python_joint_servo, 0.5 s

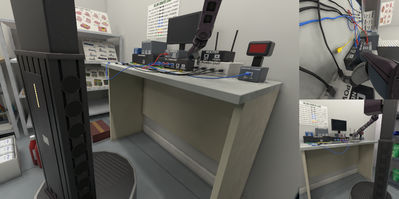R joints 40 71 -82 87 -5 7 18, 475 -351 911, 60 -23 -77, 35 94 -1, 10, tips 13 23 104, 13 55 105, 5 37 59, -9 34 52, -18 34 47. Torso joints 814. Base. Camera -336 -569 939, 81 50 -31, 55 -84 6
arm.servo_j([0.694, 1.248, -1.429, 1.525, -0.080, 0.115, 0.320])
arm.gripper.move(0.010)
arm.move_thumb(0.013, 0.023, 0.104)
arm.move_index(0.013, 0.055, 0.105)
arm.move_middle(0.005, 0.037, 0.059)
arm.move_ring(-0.009, 0.034, 0.052)
arm.move_little(-0.018, 0.034, 0.047)
torso.move(0.814)
base.move(0.000, 0.000, 0.000)

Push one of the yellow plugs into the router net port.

arm.servo_j([0.703, 1.263, -1.436, 1.548, -0.083, 0.109, 0.324])
arm.gripper.move(0.011)
arm.move_middle(0.005, 0.036, 0.062)
arm.move_ring(-0.009, 0.033, 0.056)
arm.move_little(-0.018, 0.033, 0.050)
